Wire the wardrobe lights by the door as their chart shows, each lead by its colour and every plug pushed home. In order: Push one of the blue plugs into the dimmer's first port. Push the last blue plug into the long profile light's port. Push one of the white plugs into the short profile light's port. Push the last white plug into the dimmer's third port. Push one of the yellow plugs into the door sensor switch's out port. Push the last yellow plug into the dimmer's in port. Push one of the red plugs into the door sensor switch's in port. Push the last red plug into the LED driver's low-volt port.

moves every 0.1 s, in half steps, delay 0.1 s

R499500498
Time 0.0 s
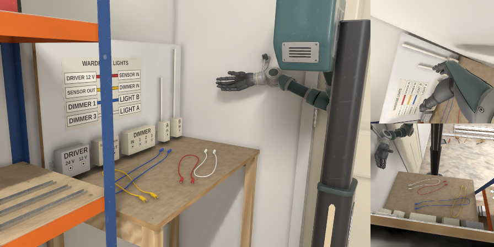C512 R545520613406490468467537587096t515488623i521606624m504606625r487607622l472604602e655542552

Rm500498500
R499498496i498500500m500481499r500489501l500498501
R499498496i496500500m500456485r500458494l502476507
Ri495500500m502444462r502436467l506446496
Ri496500500m502457456r503447447l507438468
Rm502480467r502475452l504460454
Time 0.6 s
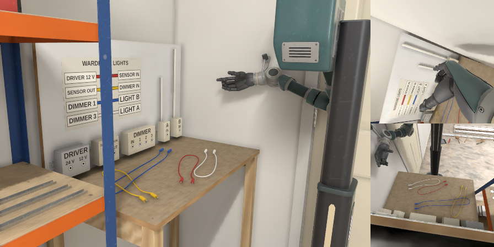C512 R545519613406490468467537587072t515488623i516605624m506546586r490540582l478542588e655542552

Rl502486464
Rm500498493r500500493
Rm500500495r500500498l501500497
Rl501500498e520484517
Rr500500499l501500498e550462543
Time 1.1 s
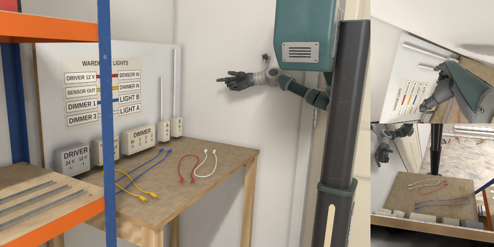C512 R545519613406490468467537587072t515488623i515605624m506543574r490540567l479538563e656541553

Re564442561
Rl500500498e562434566
Re553432565
R503498501499502503500
Rl500501499
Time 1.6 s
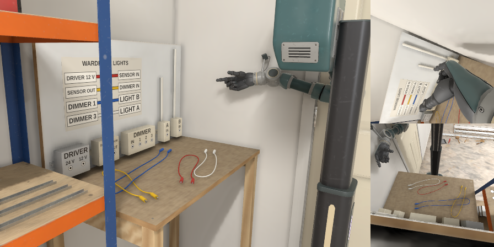C512 R545519614406490469467537587072t515488623i515605624m506544574r490540566l479538561e664534560

R498500494500500500500
R496498493
hold
B500501501
B503508508
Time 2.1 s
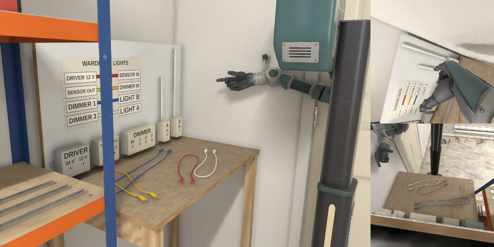C512 R545519613406490469467537587072t515488623i515605624m506544574r490540566l478539560e664534560

B508521523
B514536539
B518547552
B521554559
B521556561
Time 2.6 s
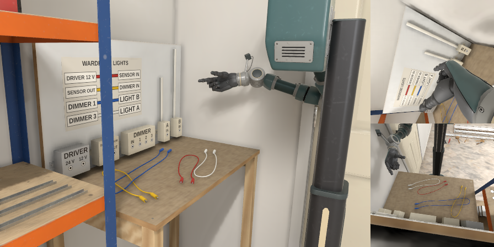C512 R513519591411490456455537581072t515488623i515605624m506544574r490540566l478539560e638534556

R502500502 B519553557
B515544548
B511531534
B506515518
hold
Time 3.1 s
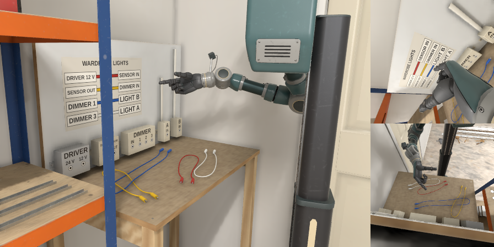C512 R482519562419490443443537574072t515488623i515605624m506544574r490540566l478539560e613533547

hold
hold
hold
hold
hold
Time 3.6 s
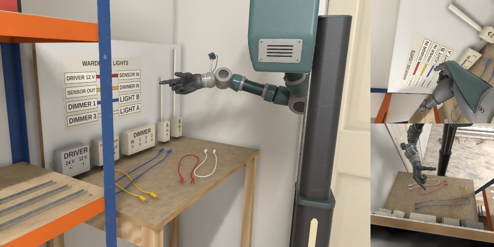C512 R483519564419490443443537574072t515488623i515605624m506544574r490540566l478539560e613534548

hold
hold
hold
hold
E497500
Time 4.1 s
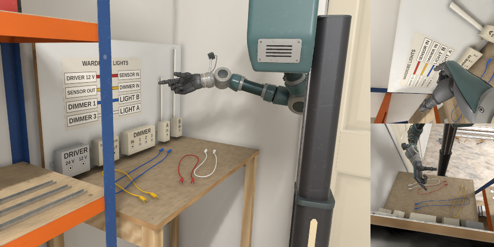C512 R483519564419490443443537574072t515488623i515605624m506544574r490540566l478539560e613534548

E480497
E449491
E414485
E386481
E374479
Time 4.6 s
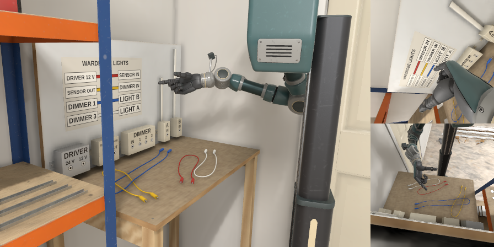C512 R483519564419490443443537574072t515488623i515605624m506544574r490540566l478539560e613534548

E378480
E400483
E436489
hold
hold
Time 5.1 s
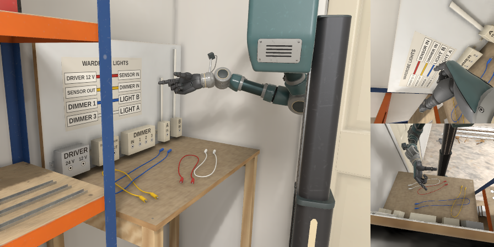C512 R483519564419490443443537574072t515488623i515605624m506544574r490540566l478539560e613534548

hold
hold
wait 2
R501512501506510497500t500502501i500493502
R501524504511520491500t500507501i500487501
R503536508515530487500t500512501i500484498
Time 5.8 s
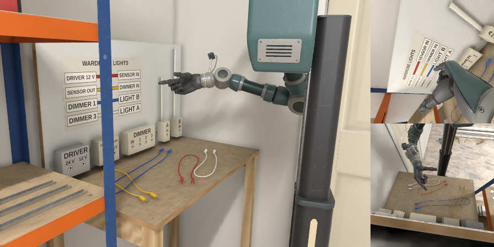C512 R483521565416492446447536577069t515488623i515602625m506544574r490540566l478539560e612537542

R503546511518536481500t500514501i500488495
R503554514519542477500i500489487e453548379
R504560515518546473500i501488485e450536388
R503562517517550471500t500501497i501490488e448526399
R502562518514550469500t500504493i501490494e441520409
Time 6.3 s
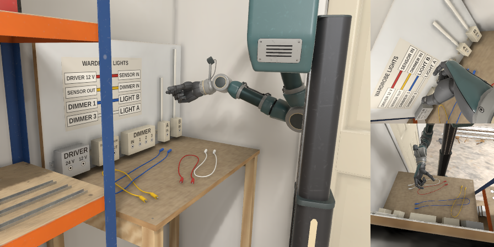C512 R484536570404516479484530594042t515504625i516578611m506544574r490540566l478539560e601548514

R500562517511550466500t501510486i501491498e431516419
R499564518508552466500t500511484i500495500e427512435
R499564518505552466500t500510487i500495500e426512456
R497564517501552465500t500509493i500497500e426512484
R496564518495554465500t501509498e425512511
